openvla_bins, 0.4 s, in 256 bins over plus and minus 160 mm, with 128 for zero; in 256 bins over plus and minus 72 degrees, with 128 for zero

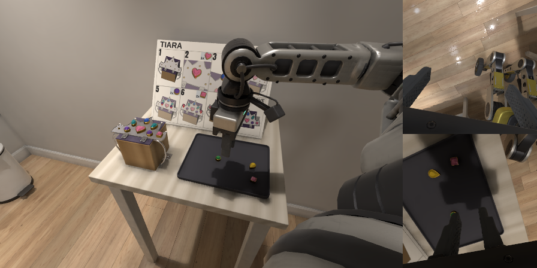R 66 32 459, 0 77 64, -41 58 -70, 27. L -419 166 -49, 0 77 63, 78 -40 49, 110. Base. Head -39 39. Camera 1188, 0 -77 -63

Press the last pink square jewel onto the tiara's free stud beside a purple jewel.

182 170 143 128 133 132 62 128 128 128 128 128 128 255 128 128 128 128 128
